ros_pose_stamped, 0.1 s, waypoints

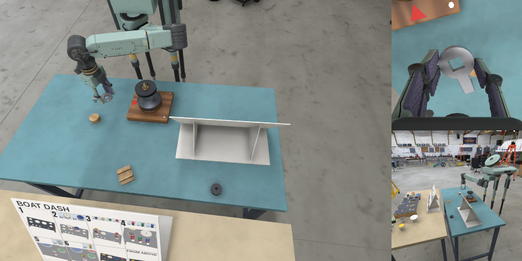R 620 -74 156, 1 -1 -100, 97 -25 1, 53. Base. Camera 1204 422 858, -52 -8 -85, -10 99 -3
pose: {position: {x: 0.6201, y: -0.0741, z: 0.1558}, orientation: {x: 0.791, y: 0.612, z: -0.001, w: 0.007}}
gripper: {position: 0.0525}
base: {forward: 0.0000, left: 0.0000, turn_left: 0.000}

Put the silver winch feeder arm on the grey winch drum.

pose: {position: {x: 0.6055, y: -0.0235, z: 0.1861}, orientation: {x: 0.804, y: 0.594, z: -0.001, w: 0.002}}
gripper: {position: 0.0449}
base: {forward: 0.0004, left: 0.0004, turn_left: 0.000}
